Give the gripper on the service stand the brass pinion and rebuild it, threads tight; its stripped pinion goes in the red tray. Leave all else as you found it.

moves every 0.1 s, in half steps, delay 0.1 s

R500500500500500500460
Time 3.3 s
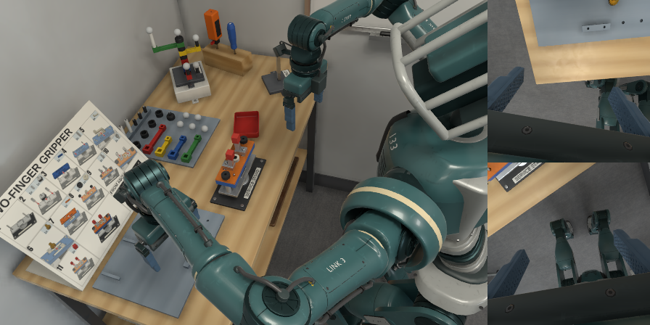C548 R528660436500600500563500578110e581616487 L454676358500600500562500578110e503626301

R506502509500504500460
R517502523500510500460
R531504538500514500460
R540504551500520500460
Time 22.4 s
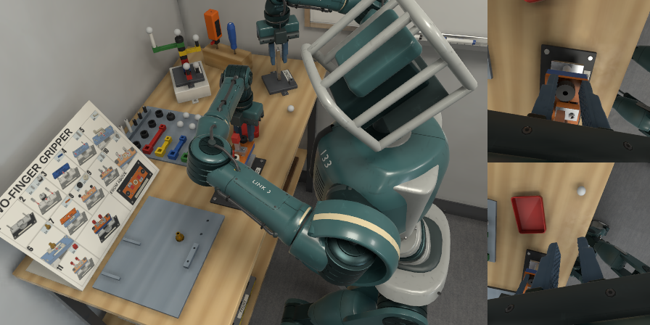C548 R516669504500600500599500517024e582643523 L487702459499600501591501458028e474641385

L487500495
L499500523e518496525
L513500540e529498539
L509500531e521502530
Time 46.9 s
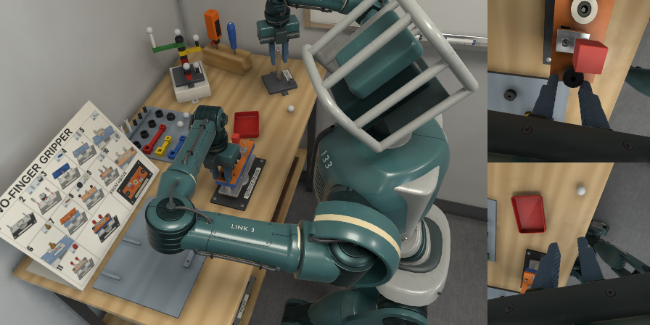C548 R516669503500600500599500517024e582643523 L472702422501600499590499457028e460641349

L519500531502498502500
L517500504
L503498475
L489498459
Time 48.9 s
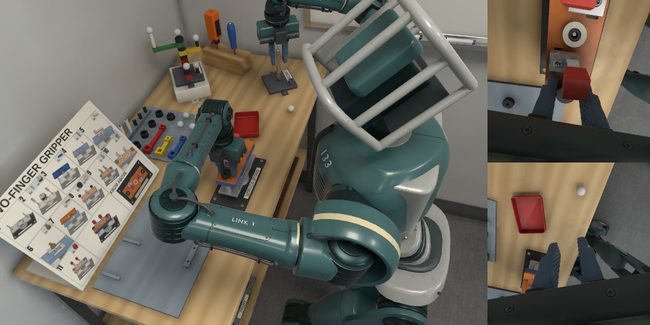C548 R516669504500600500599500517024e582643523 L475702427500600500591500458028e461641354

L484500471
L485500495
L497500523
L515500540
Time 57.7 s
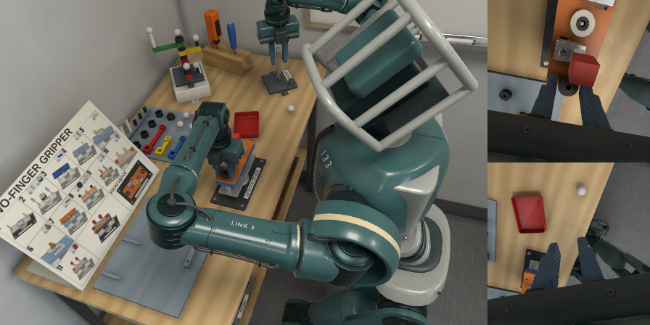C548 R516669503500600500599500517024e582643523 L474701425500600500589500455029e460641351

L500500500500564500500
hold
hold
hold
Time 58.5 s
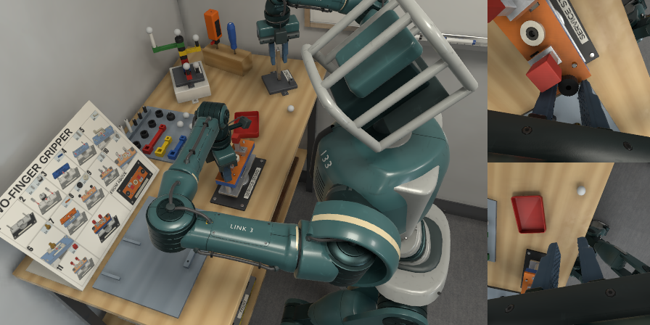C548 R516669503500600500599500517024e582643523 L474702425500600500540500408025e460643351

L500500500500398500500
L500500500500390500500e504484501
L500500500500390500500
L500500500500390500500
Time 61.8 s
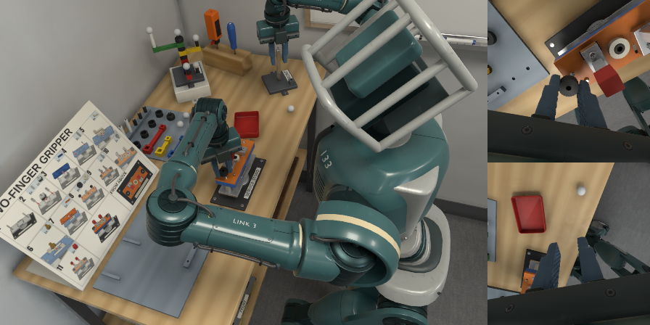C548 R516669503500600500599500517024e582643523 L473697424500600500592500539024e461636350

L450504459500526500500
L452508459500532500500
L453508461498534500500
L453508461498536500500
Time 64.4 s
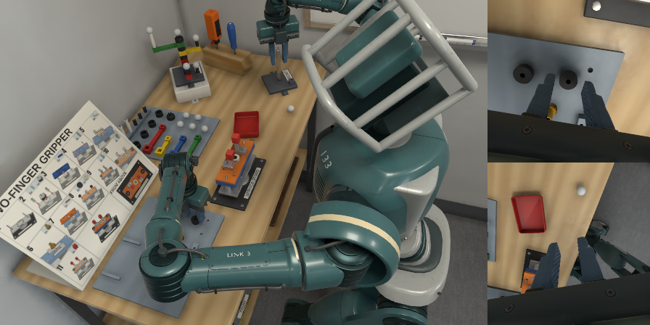C548 R516669503500600500599500517024e582643523 L451720405500600500591500458040e458652332

L525420513500498500500
L537412521500496500500e506452511
L542412526500496500500e509446521
L545414529500496500500
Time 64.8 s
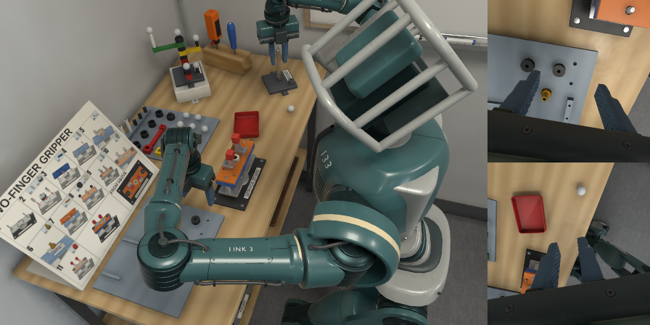C548 R516669503500600500599500517024e582643523 L457701409499600500592501460072e459643333

L550424542500496498500
L553438556500496498500
L549460567500496500500
L544478572500496500500
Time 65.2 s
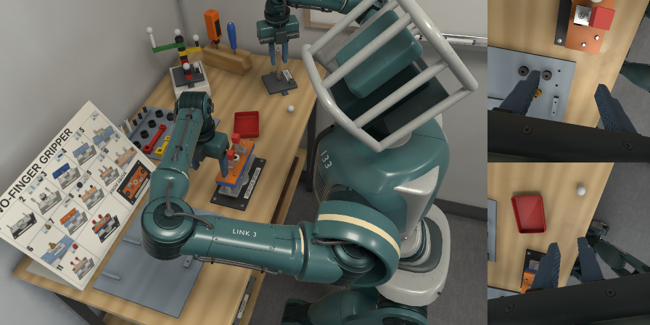C548 R516669503500600500599500517024e582643523 L468686419500600500593500463072e461634343

L537492570e516488572
L532498565502498500500e518488564
L528500555
L524500546500498500500
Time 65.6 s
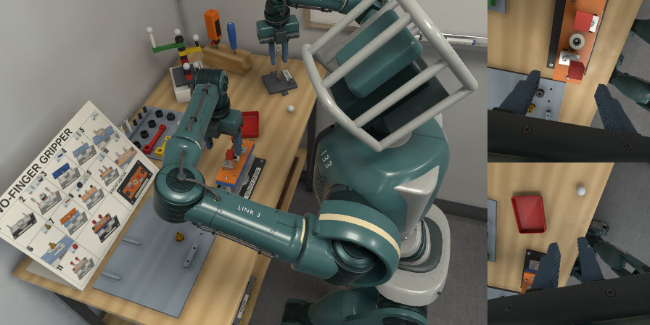C548 R516669503500600500599500517024e582643523 L476684434500600500593500464072e465631358

L518500537500498500500
L515500530
L508500517
hold
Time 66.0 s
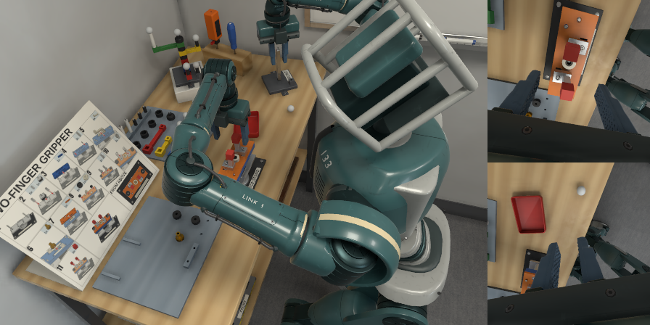C548 R516669503500600500599500517024e582643523 L480684441500600500594500465072e467631367

hold
hold
hold
L500518498
L500536498
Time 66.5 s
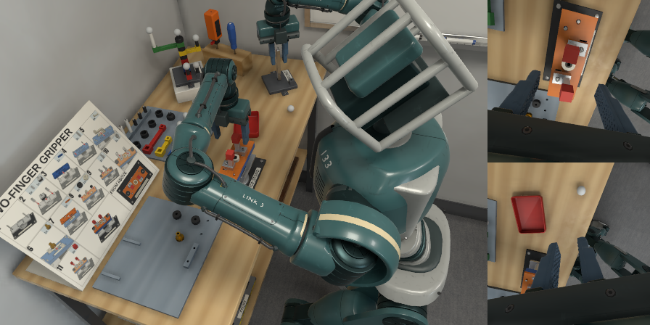C548 R516669503500600500599500517024e582643523 L480684441500600500594500465072e468631368

L500550500
L502556500
L500554500e494520501
L500548500e496516501
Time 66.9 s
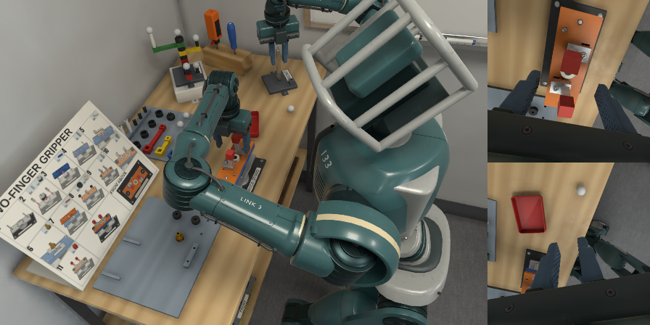C548 R516669503500600500599500517024e582643523 L480694441500600500594500465072e466636368

L500540500
L500534500
L500524500
L500518500
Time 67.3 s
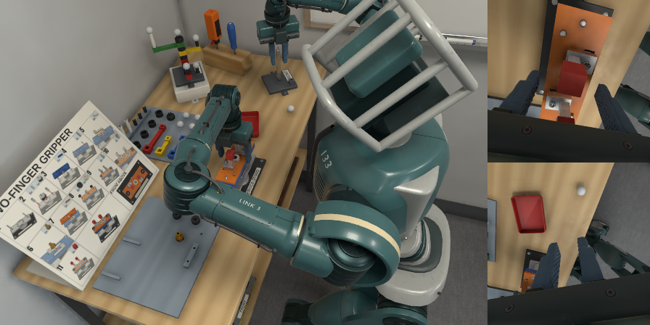C548 R516669503500600500599500517024e582643523 L480703441500600500594500466072e465640368

hold
hold
L500500500500500500476
hold
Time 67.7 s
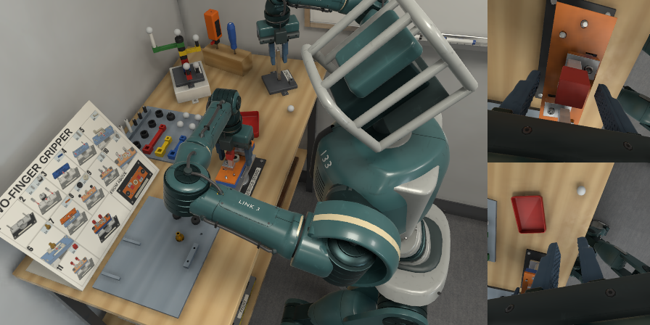C548 R516669503500600500599500517024e582643523 L480706441500600500594500466072e465641369

hold
hold
hold
hold
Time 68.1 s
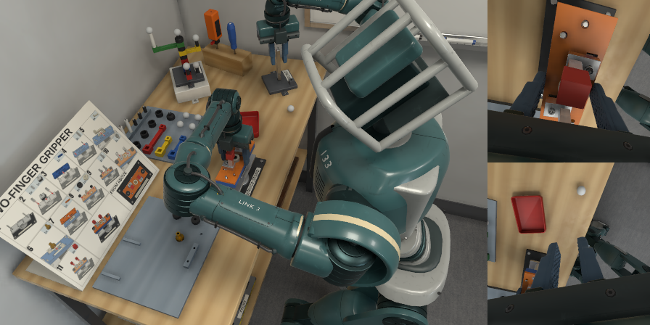C548 R516669503500600500599500517024e582643523 L480706441500600500594500465058e465641369

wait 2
L498500500
L496498501
L500498498
L503498497
L504496499
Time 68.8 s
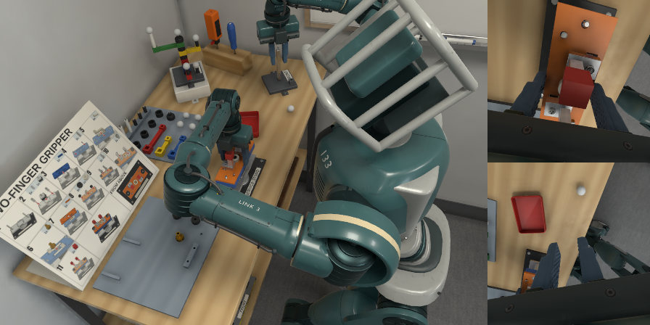C548 R516669503500600500599500517024e582643523 L480706441500600500594500466057e465642368

L500494500
L500490500
L500486500
L500484500
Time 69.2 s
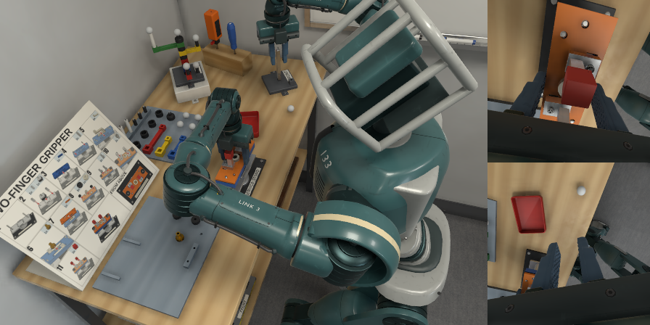C548 R516669503500600500599500517024e582643523 L480705441500600500594500465057e465641368

L500482500
L500474500
L500466498
L498456490
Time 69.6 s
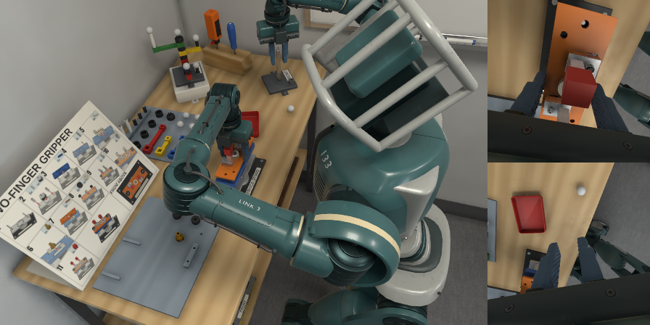C548 R516669503500600500599500517024e582643523 L480700441500600500594500465057e465639368

R499500496 L499446478e501466475
R490500484500504500500 L498442453
R483502467500508500500 L498440435
R473504451500512500500 L498440425
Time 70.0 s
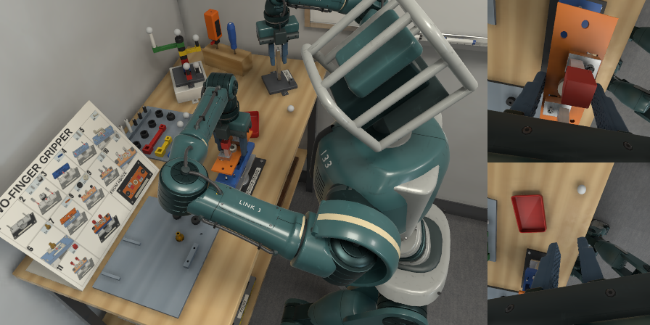C548 R515669502500600500599500515024e581642523 L480690436500600500594500465057e465633362

R464504438500514500500 L498438423
R457504425500518500500 L498440423e500474424
R453504416500520500500 L497444421e504476423
R451506412498520500500 L498460413e504486415
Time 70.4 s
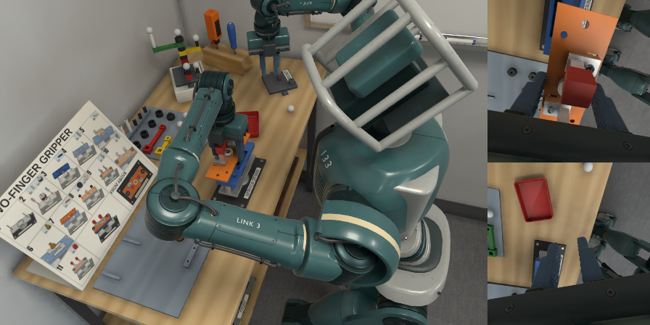C548 R507670489500600501600500504024e570637521 L479676419500600500594500465057e464627346

R450506410498522500500 L496478407e505498409
R450506410498522500500 L496492403e509510406
R451508412498522500500e424464459 L497496402e514516405
R451516414500522502500e425468455 L499498408e518518410
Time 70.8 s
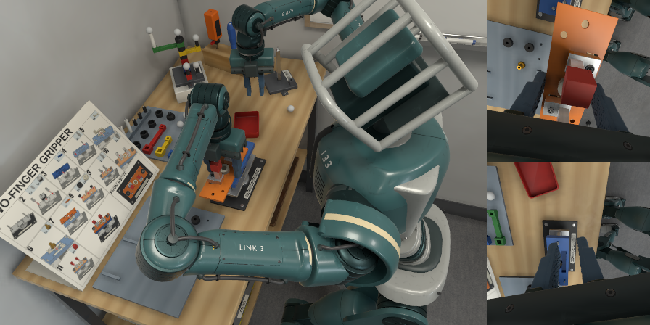C548 R496671470500600500599500488024e553629516 L478671399500600500594501465057e465626326

R453524416500520502500e427478454 L498500416e521520418
R457536425498518500500e434490457 L496500425e523520426
R462542437498518500500 L498500433e525518435
R471546449498514502500 L498498445
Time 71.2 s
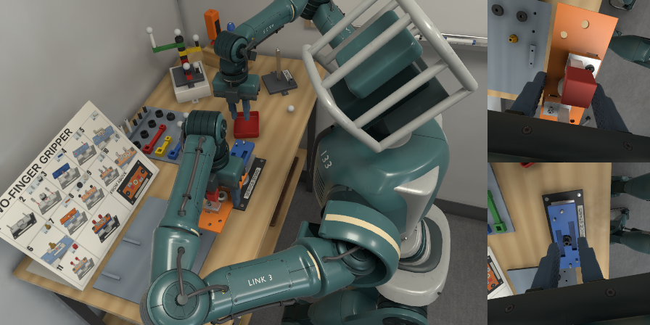C548 R486676452501600500596500473024e537624505 L478671380500600500594501465057e470631307

R477548458498508502500 L498498453
R484546471 L498498464
R490542484500500500500 L500500473
R496536493 L501500485
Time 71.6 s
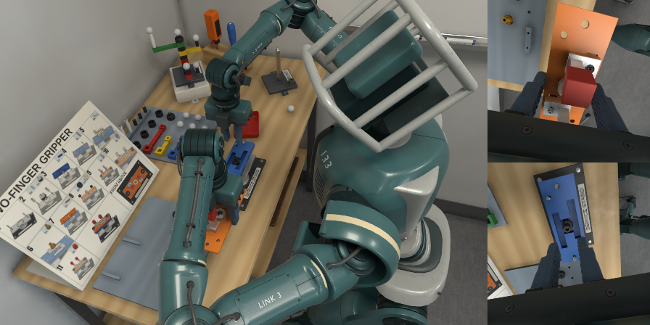C548 R480686442500600500594500466024e528626500 L477671370500600500594500465057e474634297

R498528498
R500516500
hold
hold
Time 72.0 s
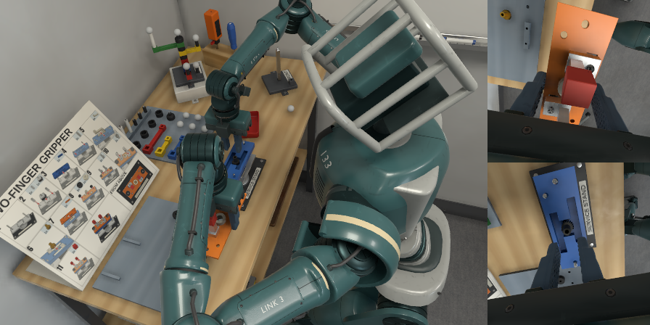C548 R480693441500600500594500466024e525629499 L477671368500600500594500465057e475635295

hold
hold
hold
L498498502
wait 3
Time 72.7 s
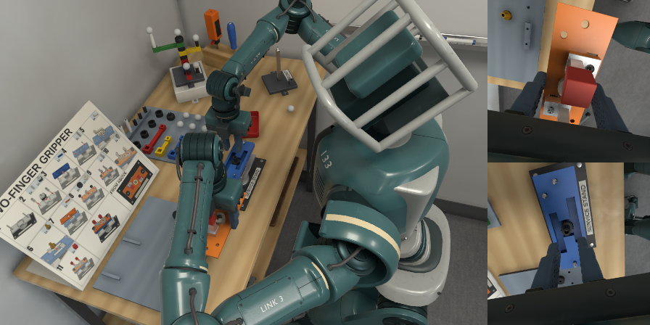C548 R480693441500600500594500466024e526629499 L477671368500600500594500465057e475635296

R499518504
R500538508
R500546508
R499544504
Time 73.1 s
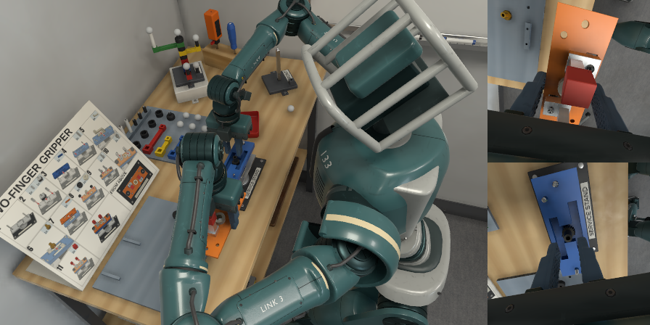C548 R480698442500600500594500466024e525631500 L477671368500600500594500465057e475635296

R500536502
R502526500
R500512500
R500504500
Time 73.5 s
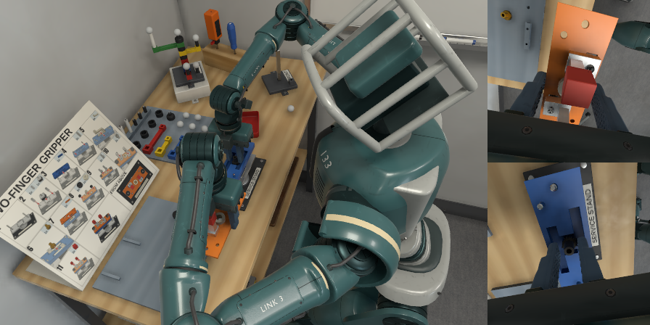C548 R480705443500600500594500466024e524634501 L477671368500600500594500465057e475635296

hold
R500500500500500500483
hold
hold
hold
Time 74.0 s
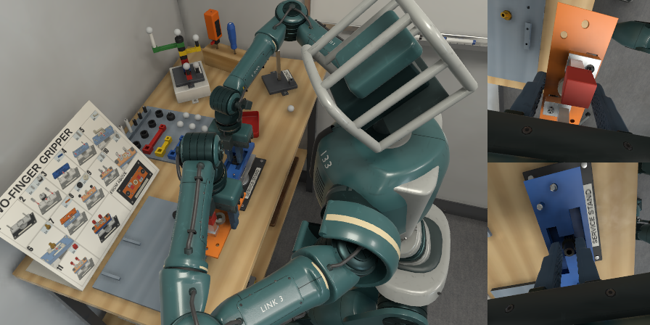C548 R480705443500600500594500466014e524635501 L477671368500600500594500465057e475635296

hold
hold
hold
R500500500500500500504
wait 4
R500494500e502490498
R500490500
